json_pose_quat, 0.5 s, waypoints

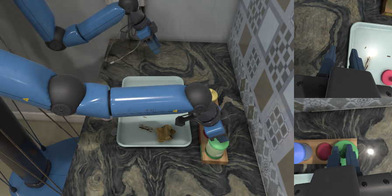R 792 -112 128, 50 8 -86, 14 -99 -1, 16. L 565 300 151, 50 0 -87, 0 -100 0, 32. Base. Camera 588 -517 752, -6 66 -75, 100 8 -1
{"right": {"position": [0.792, -0.112, 0.128], "rotation": [0.024, -0.963, -0.069, -0.260], "gripper": 0.016}, "left": {"position": [0.565, 0.300, 0.151], "rotation": [0.002, -0.966, 0.001, -0.258], "gripper": 0.032}, "base": [0.000, 0.000, 0.000]}

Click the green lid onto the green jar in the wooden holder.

{"right": {"position": [0.792, -0.112, 0.101], "rotation": [0.024, -0.962, -0.068, -0.264], "gripper": 0.000}}
